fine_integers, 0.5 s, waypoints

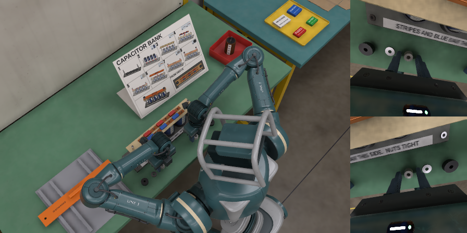R 296 -90 18, -1 0 -100, 3 -100 0, 39. L 295 108 17, 0 1 -100, 1 -100 -1, 38. Base. Camera -193 475 1394, 39 -35 -85, -69 -72 -1
29642,-8967,1784,-31411,-411,142,3874,29460,10803,1716,-31274,-159,-53,3826,0,0,0

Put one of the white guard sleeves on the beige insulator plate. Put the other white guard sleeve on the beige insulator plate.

29627,-8974,1557,-31479,-411,73,70,29519,10805,1552,-31285,-163,-58,194,10,-15,-1
